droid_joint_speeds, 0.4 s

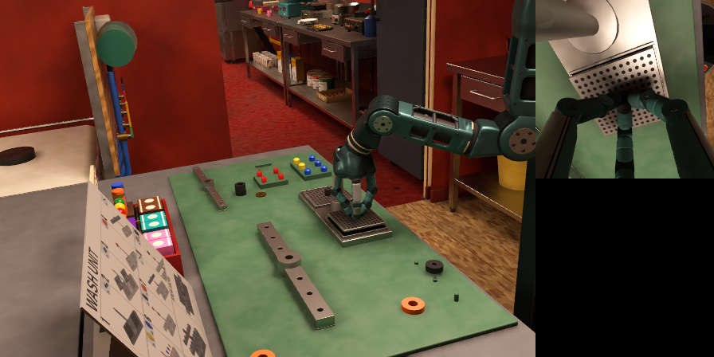R joints 35 -3 112 -17 -72 -156, 339 -220 940, -1 -1 -100, -51 86 0, 9, tips 0 -14 152, 11 6 152, -11 6 152. Torso joints 829. Base. Camera 970 747 1487, -37 -85 -37, -90 43 -9

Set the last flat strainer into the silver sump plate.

[0.00, -0.02, -0.10, -0.01, 0.11, 0.04, 0.93, 0.003, 0.000, 0.000, 0.000, 0.000, 0.000, 0.000, 0.000, 0.000, 0.000, 0.000, 0.000, 0.000]
